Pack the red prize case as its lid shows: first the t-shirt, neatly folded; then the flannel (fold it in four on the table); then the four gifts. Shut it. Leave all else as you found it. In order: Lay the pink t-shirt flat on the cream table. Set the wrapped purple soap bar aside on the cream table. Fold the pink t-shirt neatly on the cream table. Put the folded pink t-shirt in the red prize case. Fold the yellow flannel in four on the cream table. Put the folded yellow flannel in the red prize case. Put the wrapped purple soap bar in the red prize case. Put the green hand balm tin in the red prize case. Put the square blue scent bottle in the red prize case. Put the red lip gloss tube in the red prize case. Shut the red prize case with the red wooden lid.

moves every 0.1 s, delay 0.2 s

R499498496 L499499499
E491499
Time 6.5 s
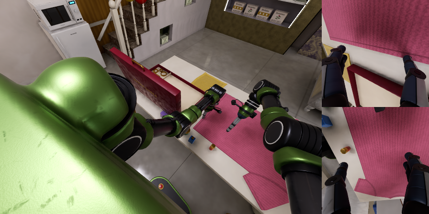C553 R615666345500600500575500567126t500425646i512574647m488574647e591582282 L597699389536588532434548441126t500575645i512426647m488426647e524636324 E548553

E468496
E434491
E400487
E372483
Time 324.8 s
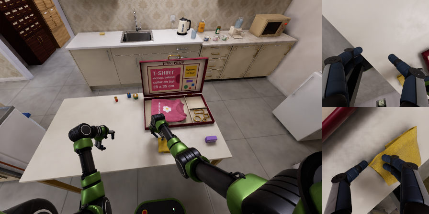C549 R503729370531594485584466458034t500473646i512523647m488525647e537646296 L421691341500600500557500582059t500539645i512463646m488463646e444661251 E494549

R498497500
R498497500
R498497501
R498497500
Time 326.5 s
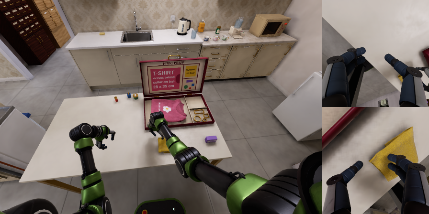C549 R501725371530594485584466458057t500462646i512536647m488537647e536646296 L422691341500600500560500580037t500527644i512473645m488472645e444661251 E494549

R501489499501506503500 L512500500500506500500m500496501
R501489499501507503500 L513500501500506500500
R501489499501508503500 L515500501500506500500
R502488499501509503500 L515500501500506500500
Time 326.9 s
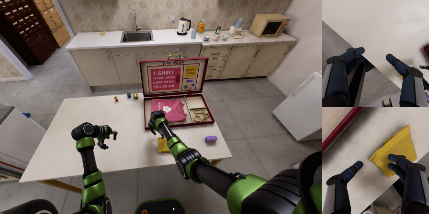C549 R501721371527595484582468453058t500462646i512536647m488537647e537647295 L425692342500600500565500576049t500534645i512468646m488467647e444661251 E494549

R504488499501509504500 L516500501500507500500
R508487499502510504500 L516501501500507500500
R513487498502510504500 L517501501500507500500
R518487498502511504500 L519501501500507500500
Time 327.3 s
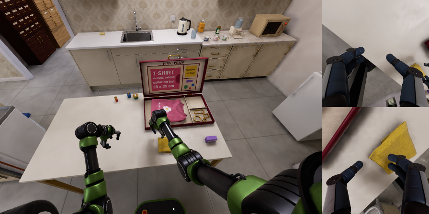C549 R502718371522596483579472445058t500462646i512536647m488537647e539648293 L429692342500600500570500572050t500534645i512467646m488467647e445661252 E494549

R522486497502511505500 L523502502500507500500
R526487497501511505500 L527503502500508500500
R530486497501511505500 L532504503500508500500
R533487497501512505500 L537505504500508500500
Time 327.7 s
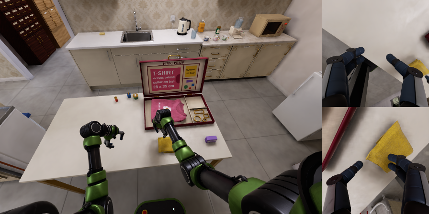C549 R506714371516597483573477436058t500462646i512536647m488537647e542651290 L435693343500600500575500566050t500534645i512467646m488467647e445661252 E494549

R535488496502512505500 L543506504500508500500
R537489496502512505500 L547507505501508500500
R539490496502512505500 L551508505501508500500
R541491497502513505500 L554508505501508500500
